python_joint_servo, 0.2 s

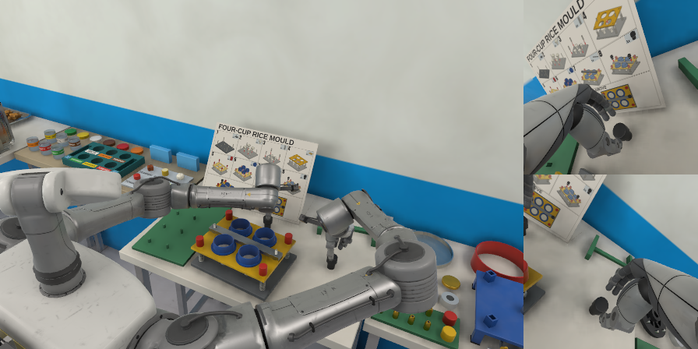R joints 85 61 -90 84 -110 49 -127, 732 -245 73, 0 0 -100, 100 -1 0, 44, tips 14 21 134, 25 81 135, 7 81 135, -11 43 72. L joints 75 17 -65 67 38 -94 95, 797 28 74, 0 0 -100, -82 -57 1, 44, tips 14 -21 134, 26 -81 135, 7 -81 135, -11 -44 71. Torso joints 663. Base. Camera -171 -496 893, 74 42 -52, 51 -86 3
right.servo_j([1.491, 1.068, -1.572, 1.471, -1.915, 0.856, -2.210])
right.gripper.move(0.044)
right.move_thumb(0.014, 0.021, 0.134)
right.move_index(0.025, 0.081, 0.135)
right.move_middle(0.007, 0.081, 0.135)
right.move_ring(-0.011, 0.043, 0.072)
left.servo_j([1.313, 0.300, -1.140, 1.171, 0.656, -1.648, 1.659])
left.gripper.move(0.044)
left.move_thumb(0.014, -0.021, 0.134)
left.move_index(0.026, -0.081, 0.135)
left.move_middle(0.007, -0.081, 0.135)
left.move_ring(-0.011, -0.044, 0.071)
torso.move(0.663)
base.move(0.000, 0.000, 0.000)

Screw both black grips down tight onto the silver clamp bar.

right.servo_j([1.486, 1.064, -1.573, 1.469, -1.920, 0.852, -2.206])
right.move_index(0.026, 0.081, 0.136)
left.servo_j([1.309, 0.298, -1.143, 1.168, 0.652, -1.643, 1.660])
left.move_thumb(0.013, -0.020, 0.134)
left.move_index(0.026, -0.080, 0.135)
left.move_middle(0.007, -0.080, 0.135)
